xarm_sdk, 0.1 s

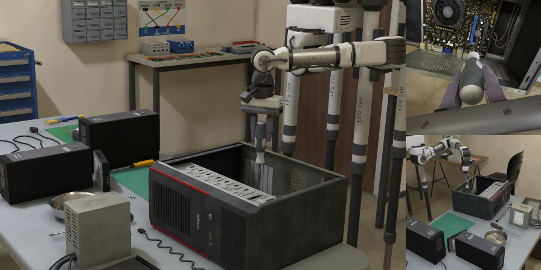R 601 138 244, -1 1 -100, 40 -92 -2, 31. Base. Camera 1837 1256 731, -64 -71 -28, -75 67 1
arm.set_servo_cartesian([600.8, 138.3, 244.1, -178.9, 0.4, 23.6])
arm.set_gripper_position(240)
base.move(0.0, 0.0, 0.0)

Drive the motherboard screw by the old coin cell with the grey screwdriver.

arm.set_servo_cartesian([602.5, 136.6, 243.9, -178.9, 0.4, 55.3])
arm.set_gripper_position(167)
base.move(0.0, -0.1, 0.0)
